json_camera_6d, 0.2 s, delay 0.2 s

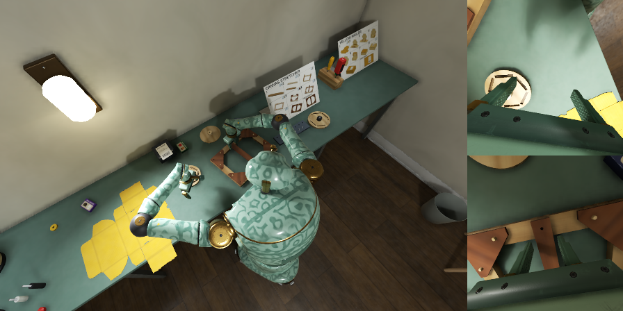R -1 -71 1415, 9 50 86, 69 -66 31, 49. L -234 184 1200, 10 51 86, -25 85 -47, 108. Base. Camera 1999, -9 -51 -86
{"right": {"position": [-0.001, -0.071, 1.415], "rotation": [-0.723, -0.563, 0.400, 0.685, -0.657, 0.314], "gripper": 0.049}, "left": {"position": [-0.234, 0.184, 1.200], "rotation": [0.962, 0.170, -0.212, -0.253, 0.846, -0.470], "gripper": 0.108}, "base": [0.000, 0.000, 0.000]}

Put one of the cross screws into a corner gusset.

{"right": {"position": [0.071, -0.090, 1.402], "rotation": [-0.723, -0.563, 0.400, 0.685, -0.657, 0.313], "gripper": 0.049}, "left": {"position": [-0.233, 0.184, 1.200], "rotation": [0.962, 0.170, -0.212, -0.253, 0.846, -0.470], "gripper": 0.108}, "base": [0.000, 0.000, 0.000]}
